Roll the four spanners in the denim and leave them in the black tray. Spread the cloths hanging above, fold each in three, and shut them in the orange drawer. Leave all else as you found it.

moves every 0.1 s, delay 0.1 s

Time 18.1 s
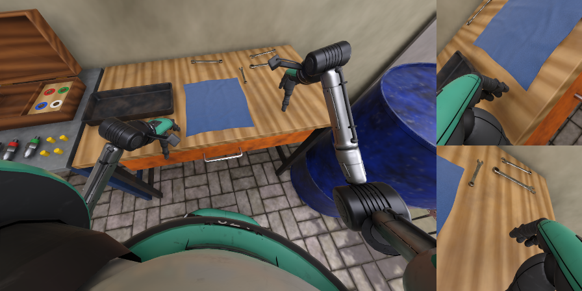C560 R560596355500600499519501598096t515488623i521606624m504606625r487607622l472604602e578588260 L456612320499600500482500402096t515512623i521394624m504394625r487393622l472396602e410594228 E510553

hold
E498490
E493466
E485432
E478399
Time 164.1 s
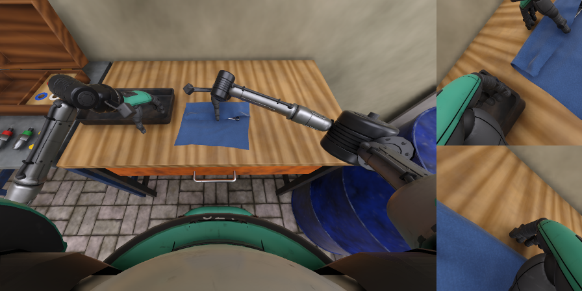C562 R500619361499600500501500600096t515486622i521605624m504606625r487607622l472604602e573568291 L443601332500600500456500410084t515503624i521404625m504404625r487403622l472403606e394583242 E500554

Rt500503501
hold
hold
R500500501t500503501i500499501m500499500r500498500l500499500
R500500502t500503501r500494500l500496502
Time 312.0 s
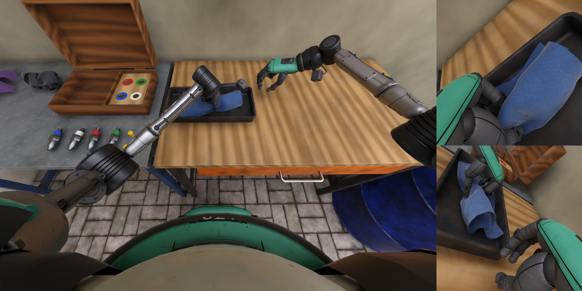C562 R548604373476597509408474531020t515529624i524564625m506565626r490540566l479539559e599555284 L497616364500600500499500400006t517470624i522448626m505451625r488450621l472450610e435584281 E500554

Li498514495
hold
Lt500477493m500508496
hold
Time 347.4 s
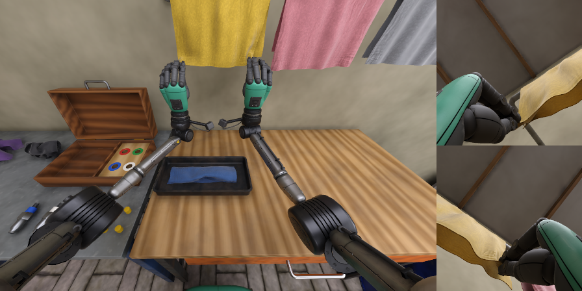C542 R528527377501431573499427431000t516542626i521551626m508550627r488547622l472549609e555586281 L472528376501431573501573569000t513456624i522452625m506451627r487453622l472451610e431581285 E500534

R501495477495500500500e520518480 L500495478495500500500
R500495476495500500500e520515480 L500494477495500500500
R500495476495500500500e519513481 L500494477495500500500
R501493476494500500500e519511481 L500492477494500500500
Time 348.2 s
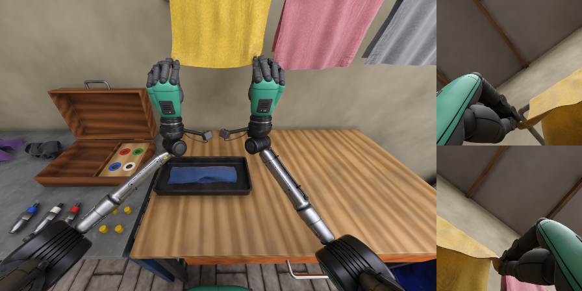C542 R528523358501445583499417445000t516542626i521551626m508550627r488547622l472549609e568598264 L471524359501445583501583555000t513455624i522452625m506450627r487453622l472451610e416590270 E500534

R500491477493500501500 L500491477494500500500
R501491477493500500500 L500491477494500500500
R501491478493500500500e496509480 L500491477493500500500
R501491480494500500500e499506483 L500491479494500500500
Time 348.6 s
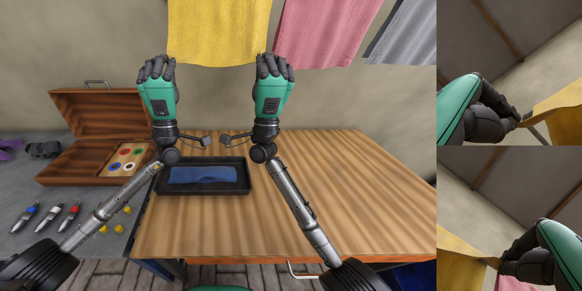C542 R528520348501454589499411454000t516542626i521551626m508550627r488547622l472549609e567603254 L471520349501453588500588547000t513455624i522452625m506450627r487453622l472451610e413593262 E500534

R500492482495500500500e499505486 L500492481495500500500
R500494485496500500500e498504489 L500493485496500500500
R500496489496500500500e497504492 L500495489496500500500
R500497494e498502496 L500496494
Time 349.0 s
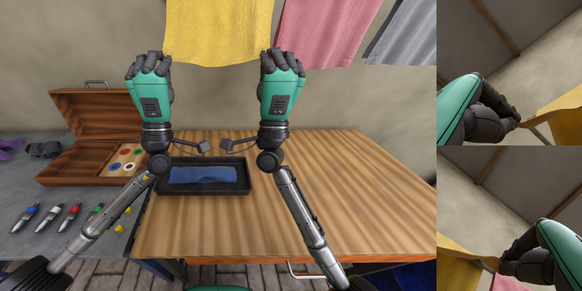C542 R528517341501461592499408461000t516543626i521551626m508549627r488547622l472549609e566606248 L471518341501461592500592539000t513455624i522452625m506450627r487453622l472451610e413597256 E500534

Re499500499 L500499498
hold
hold
hold
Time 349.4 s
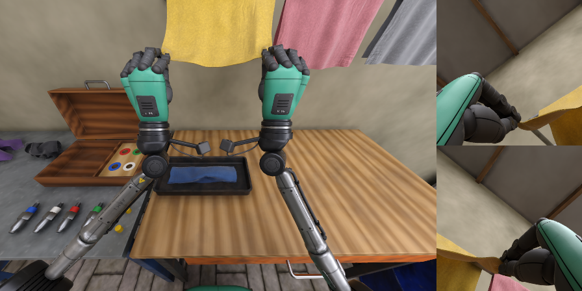C542 R528517339501462593499407462000t516543626i521551626m508549627r488547622l472549609e566606247 L471517340501462593500593538000t513455624i522452625m506450627r487453622l472451610e413597255 E500534

hold
B497499500
B487499500
B471499499
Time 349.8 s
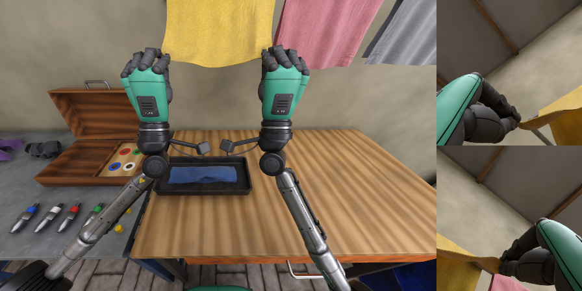C542 R527517339501463593499407463000t516543626i521551626m508549627r488547622l472549609e566606247 L471517340501462593500593538000t513455624i522452625m506450627r487453622l472451610e413597255 E500534

B456499499
B447499499
B448499499
B456499499
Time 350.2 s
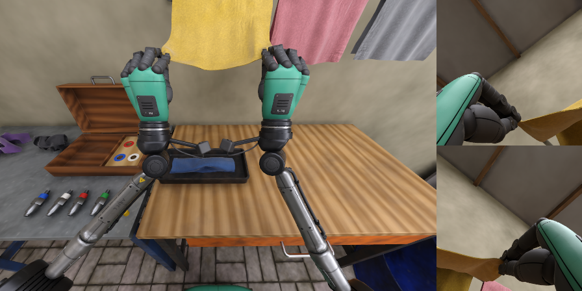C542 R527517339501462593499407462000t516543626i521551626m508549627r488547622l472549609e566606247 L471517340501462593500593538000t513455624i522452625m506450627r487453622l472451610e413597255 E500534

B471499500
hold
R500502507
hold
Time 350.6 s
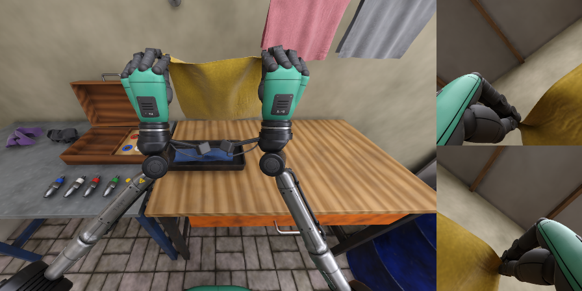C541 R527516339501462592499408462000t516543626i521551626m508549627r488547622l472549609e566606249 L471517340501462592500592538000t513455624i522452625m506450627r487453622l472451610e413597257 E500534

hold
hold
hold
hold
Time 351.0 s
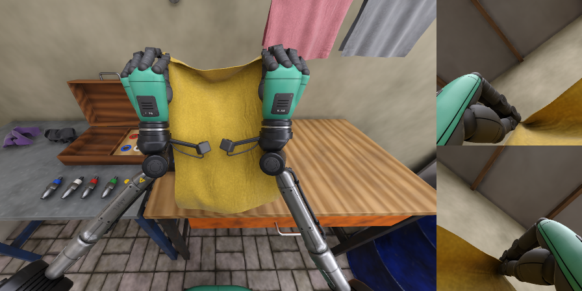C542 R528517339501462593499407462000t516543626i521551626m508549627r488547622l472549609e566606247 L471517340501462593500593538000t513455624i522452625m506450627r487453622l472451610e413597255 E500534

hold
hold
hold
hold
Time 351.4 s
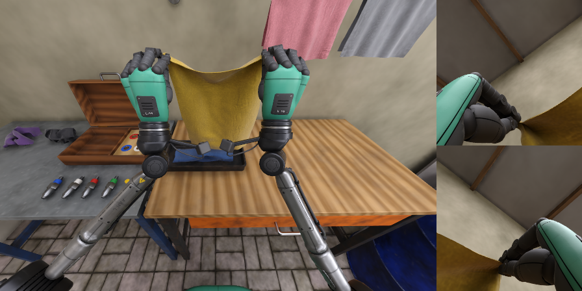C542 R527517339501463593499407463000t516543626i521551626m508549627r488547622l472549609e566606247 L471517340501462593500593538000t513455624i522452625m506450627r487453622l472451610e413597255 E500534

B500497500
B501490500
B503478500
B504466500
